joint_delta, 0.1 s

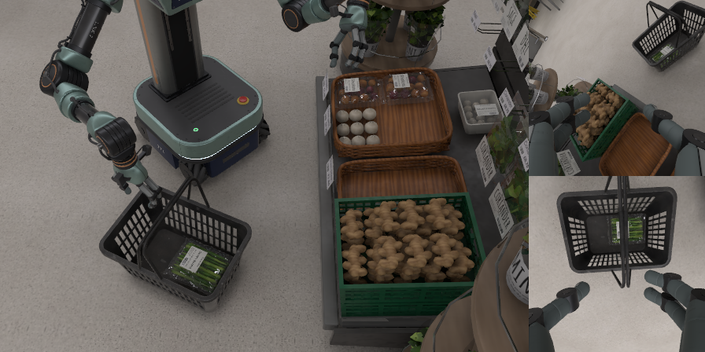R joints 12 53 92 54 -101 -20, 462 -506 526, 4 1 -100, 93 37 4, 65, tips 0 -42 141, 12 41 142, -12 41 142. L joints 40 2 101 44 -108 6, 607 100 731, 35 -63 -69, -83 14 -55, 66, tips 0 42 145, 12 -40 146, -12 -41 146. Torso joints 343. Camera 1207 -743 1556, -44 41 -80, 67 74 0

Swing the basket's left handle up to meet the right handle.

done
